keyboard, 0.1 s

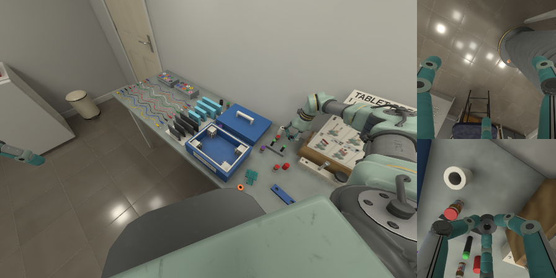R 473 610 504, 1 100 0, 72 -1 -70, 24, tips 0 -19 146, 18 10 146, -17 10 146. L -408 230 109, 0 100 0, 95 0 31, 142, tips 0 82 147, 71 -41 147, -71 -41 147. Base. Camera 682, 0 78 63, 100 0 0

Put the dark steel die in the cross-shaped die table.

R> a16 r20 s10 x15 thumb 0 1 -1 index -1 0 -1 middle 2 -1 -1
